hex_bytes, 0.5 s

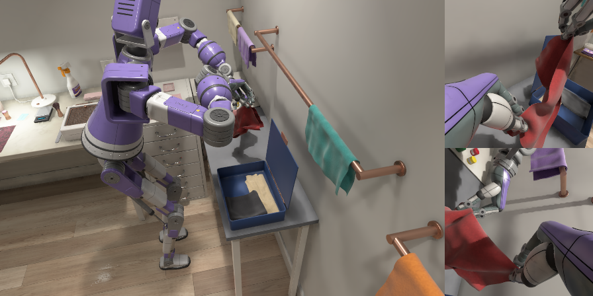R 59 714 1096, 60 76 -25, 40 -2 91, 0, tips 15 37 125, 21 50 125, 4 48 126, -12 47 122. L 13 848 1209, -28 71 -64, -94 -5 35, 0, tips 15 -40 126, 22 -52 126, 4 -51 127, -12 -47 121. Base. Camera 1757, -4 65 76, 100 6 0

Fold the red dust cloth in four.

87C7E78BE9129AAA4EFED8008008008008008008008008008008008007B283C6E97D65E5856FFF800800800800800800800800800800800800800800800
